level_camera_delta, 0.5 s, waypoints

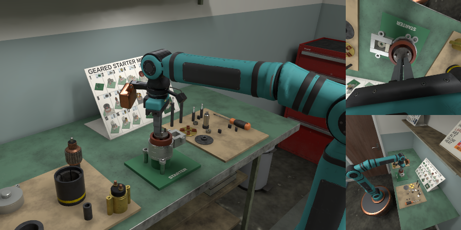R -33 501 924, 1 100 0, -26 0 -97, 5. Base. Camera 654, 2 44 90, 100 -4 0

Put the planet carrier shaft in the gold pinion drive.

R500524500500500500495 B500500500
